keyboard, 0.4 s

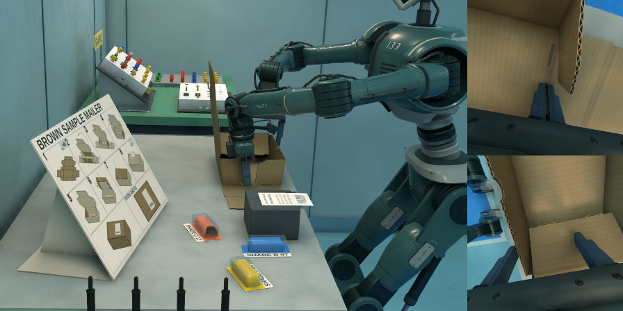R 105 530 1857, -7 100 -1, -99 -7 -15, 91. L 60 582 1642, 14 99 2, 9 0 -100, 2. Base. Camera 1398, 1 30 95, 100 -4 0

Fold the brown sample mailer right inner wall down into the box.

R> d7 f2 w11 i1 q10 z15 L> x2
